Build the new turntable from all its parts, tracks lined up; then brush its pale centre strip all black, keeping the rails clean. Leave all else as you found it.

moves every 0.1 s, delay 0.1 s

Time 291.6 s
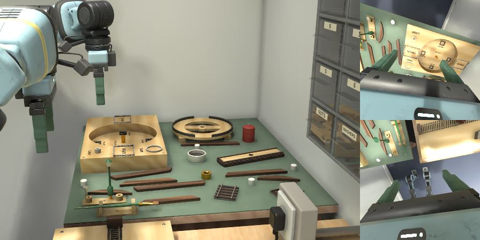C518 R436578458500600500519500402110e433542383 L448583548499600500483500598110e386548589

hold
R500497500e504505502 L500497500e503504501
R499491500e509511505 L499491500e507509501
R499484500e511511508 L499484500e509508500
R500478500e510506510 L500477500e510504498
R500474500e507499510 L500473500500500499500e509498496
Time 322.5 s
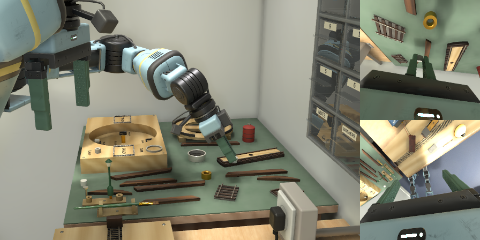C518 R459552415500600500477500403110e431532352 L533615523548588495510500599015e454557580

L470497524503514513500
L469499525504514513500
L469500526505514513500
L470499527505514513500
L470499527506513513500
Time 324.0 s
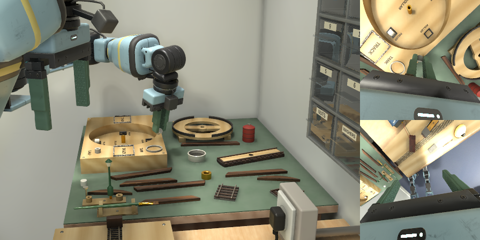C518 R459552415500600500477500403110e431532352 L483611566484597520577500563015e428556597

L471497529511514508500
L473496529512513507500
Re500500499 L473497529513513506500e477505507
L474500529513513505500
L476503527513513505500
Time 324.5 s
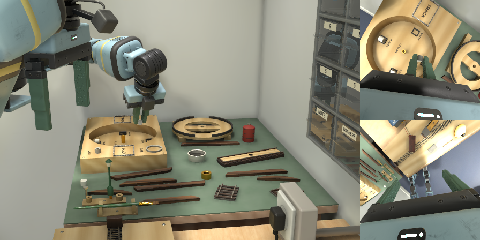C518 R459552415500600500477500403110e431532352 L468609582479587545591500541015e416557601

L477509526513513505500
L480513523512513503500
L485515518510511502500
L490514512507508502500
L494510507504504501500
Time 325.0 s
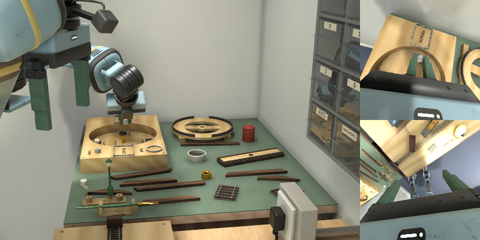C518 R459552415500600500477500403110e431532352 L456614594487573567598500519015e403557603

L498506503503502500500
L499504502
L499503501501501500500
hold
hold
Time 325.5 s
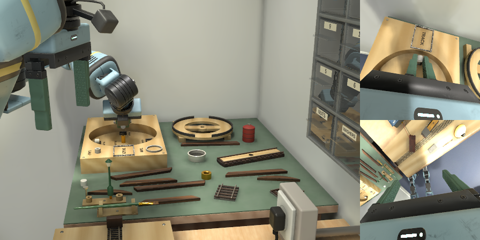C518 R459552415500600500477500403110e431532352 L454618597490569571599500514015e402556603

hold
L500504500499500501500
L500508500
L500509499
L500507499
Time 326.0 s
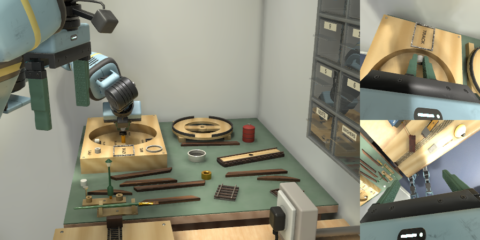C518 R459552415500600500477500403110e431532352 L454620597489570571599501513015e403556603

L500504500
L500503500500500500510
L500502500500500500507
hold
hold
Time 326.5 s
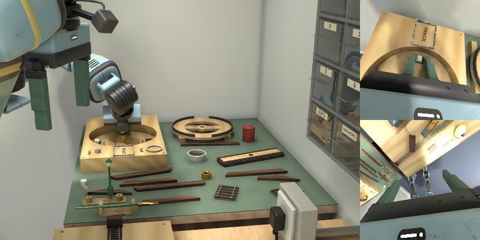C518 R459552415500600500477500403110e431532352 L454622596489570571599501514023e404556603

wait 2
L500494500
L500488499499501500500
L500485495496504500500
L500489494495505500500
hold
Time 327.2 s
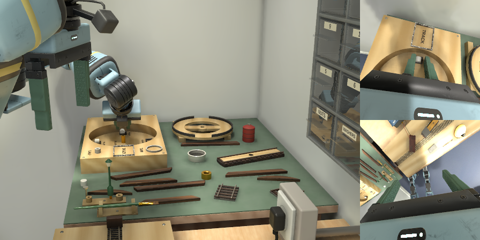C518 R459552415500600500477500403110e431532352 L454618595491572569599502511022e401556603

hold
L500500500
hold
L500496498498502500500
L500492495495505500500
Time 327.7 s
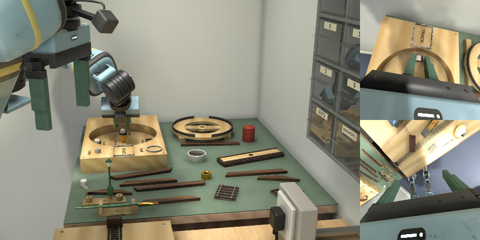C518 R459552415500600500477500403110e431532352 L454617595493573568600502508022e399556603

L501488489492509499500
L502486485489512499500
L502487483487513501500
L502489481487513502500
L503492479487513502500
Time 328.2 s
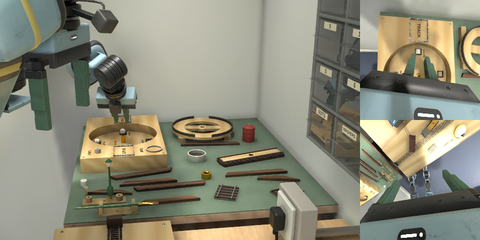C518 R459552415500600500477500403110e431532352 L455611588504584555600502491022e391555603

L504494478487513502500e491506500
L504497477488513503500e496507501
L503499476488514504500
L503501474488514504500
L502503474488513505500
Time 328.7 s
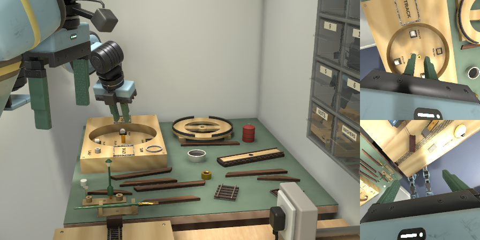C518 R459552415500600500477500403110e430531352 L457608576510594532594501466022e388557603

L501503473488513506500
L499503472488513506500e510504500
L497502471489513506500
L495502471489513507500
L495502470489513508500
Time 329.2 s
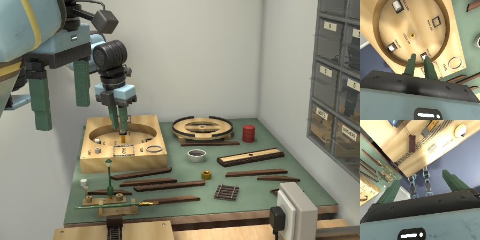C518 R459552415500600500477500403110e431532352 L457609561505600508583500444022e393558603

L493502470489513509500
L492502470490514509500
L491501470491514509500
L490501469492513510500
L489501469492513510500
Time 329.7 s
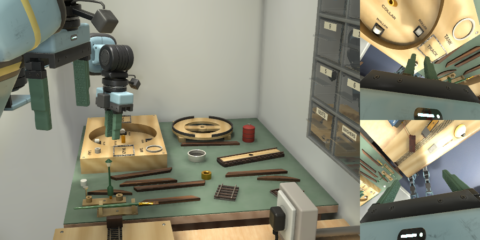C518 R459552415500600500477500403110e431532352 L453610543486598488564500423022e406557603

L489501469492513510500
L489501469492513511500
L489502470493513512500
L488503471494513512500
L489505473495514512500
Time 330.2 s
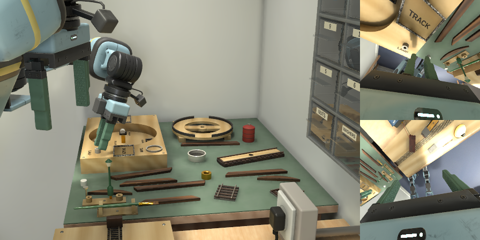C518 R459552415500600500477500403110e431532352 L447611528465592481545499411022e420556600

L490507475495514512500
L491511478496513512500e536503482
L492515480496512512500e534503481
L494515485497511510500
L496513491498508508500
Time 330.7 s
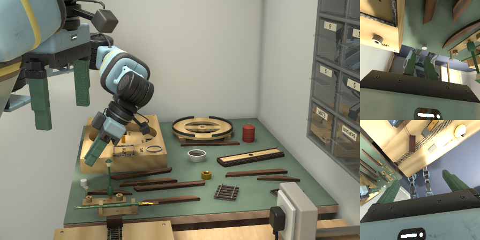C518 R459552415500600500477500403110e431532352 L442617514439578486520498402022e443558589

L498509495499505505500
L499506497500503502500
L499504499500502501500
L500502499
hold
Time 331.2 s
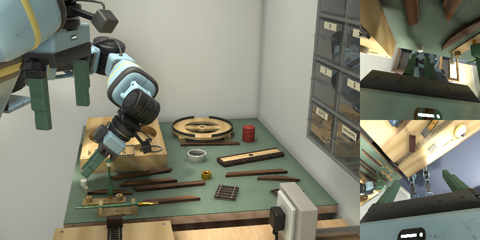C518 R459552415500600500477500403110e431532352 L441620512433574491512498401022e447560586

L500500500500500500500
hold
hold
L500507501501499500500
L500514502502498500500
L500516502
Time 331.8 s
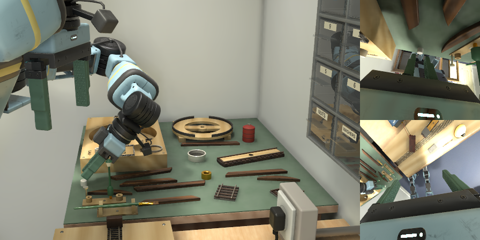C518 R459552415500600500477500403110e431532352 L441622512433574491513499401022e447560585

L500513501
L500507500
hold
hold
L500500500500500500490
hold
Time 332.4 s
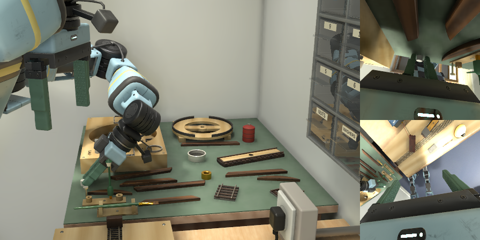C518 R459552415500600500477500403110e431532352 L441627513433574491514500401022e448562585

hold
hold
L500499500
L500496500500500500496
L500493500
L500492500
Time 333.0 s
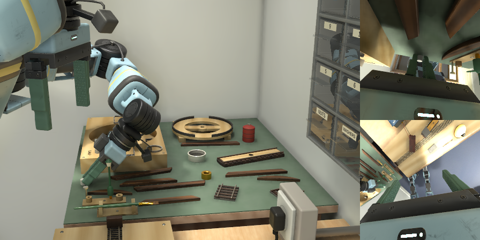C518 R459552415500600500477500403110e431532352 L441626513433574491514500401015e448562585

L500493500
L500496500
hold
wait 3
L501500500
hold
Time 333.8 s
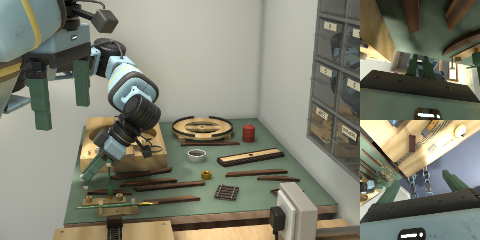C518 R459552415500600500477500403110e431532352 L441623513433574491514500401015e447561585

hold
hold
L501493502501500496500
L503486505501500492500
L506479509501500487500
L508475513502500483500
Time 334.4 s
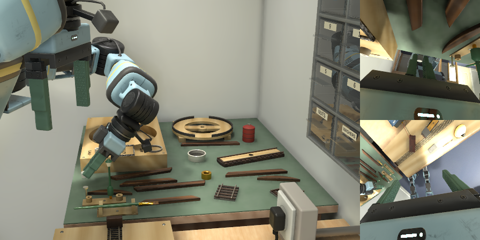C518 R459552415500600500477500403110e431532352 L442619514439579491514500401015e443559588

L511477517503500482500
L513481520503500482500
L515487524503500482500
L517492528503500481500
L520497532503500481500
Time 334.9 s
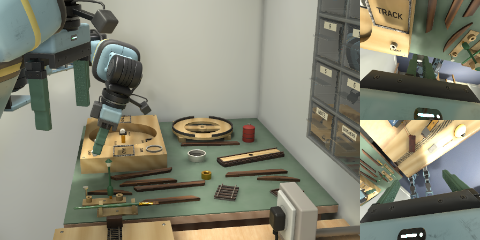C518 R459552415500600500477500403110e431532352 L448610523467594495514500401015e432555595

L522500535503500482500
L524502537503500482500
Re500499500 L524503538503500481500e457507510
L523503538503500481500
L522502537502500481500
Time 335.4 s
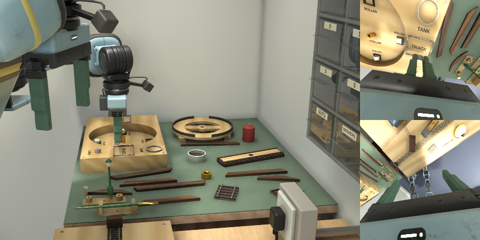C518 R459552415500600500477500403110e431532352 L460610543501600501514501401015e411557602

L519502537503500481500
L517502535503500481500e455507501
L514501533503500481500e456508498
L512501531502500481500e457509495
Re500499500 L511501529502500481500e457509492
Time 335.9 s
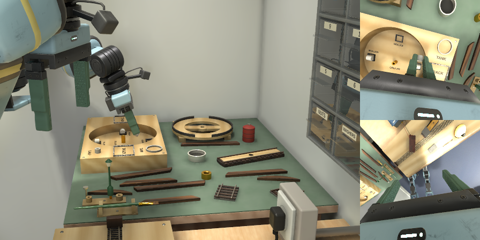C518 R459552415500600500477500403110e431532352 L470611562535593506514501401015e387561603

L510502529503500481500e460510490
Re500501499 L509506526503500482500e466511490
L508510523502500484500e473513489
L507510516501500488500
L504510510501500493500
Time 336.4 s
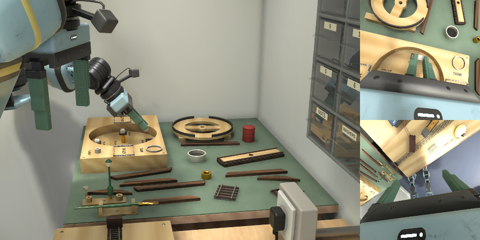C518 R459552415500600500477500403110e431532352 L475613576564576509514500401015e367566598

L502506505501500496500
L501503503
L501502501500500499500
L501502501
hold
